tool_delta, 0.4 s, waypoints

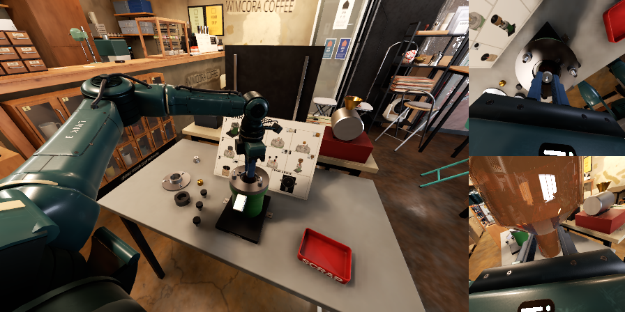R 515 256 226, -60 -1 80, 80 0 60, 42. L 48 344 413, 0 100 0, 21 0 -98, 19. Base. Head 29 35. Camera 531, 0 57 82, 100 0 0

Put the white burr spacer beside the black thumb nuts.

R501500499501499500490 L499499458500500500490 B500500500 E496496
